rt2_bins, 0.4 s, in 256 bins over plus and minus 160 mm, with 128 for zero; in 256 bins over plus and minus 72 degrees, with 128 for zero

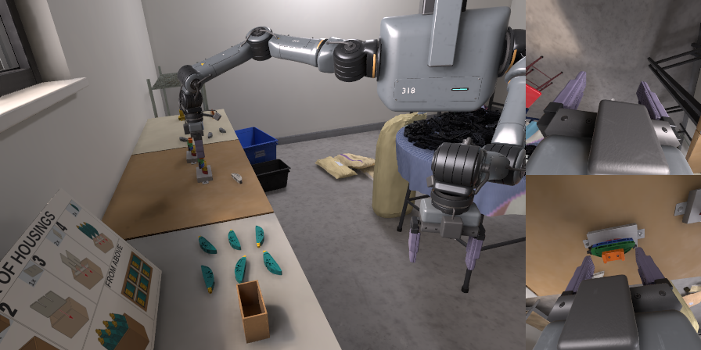R 95 -808 108, 0 0 -100, -86 -50 0, 77. L 547 -20 73, 0 0 -100, 0 -100 0, 94. Base. Camera 1158 -165 532, -85 -31 -41, -31 95 -8

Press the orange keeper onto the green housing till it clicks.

0 126 146 183 127 128 128 46 128 128 128 128 128 128 0 128 128 128
